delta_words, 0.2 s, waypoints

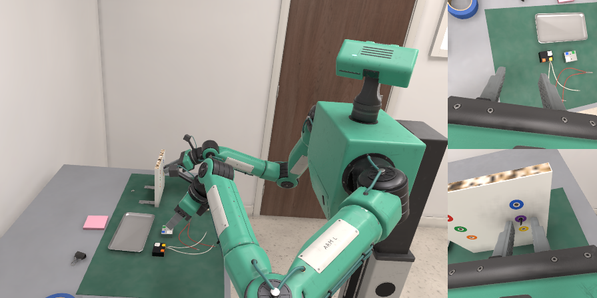R -188 763 1401, -87 49 1, 1 0 100, 26. L -88 619 850, -50 84 22, 32 -6 95, 52. Base. Camera 872, 3 42 91, 100 -8 0

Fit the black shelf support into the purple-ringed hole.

R right 7 down 1 tipaway 0 open 1 L right 0 B500500500
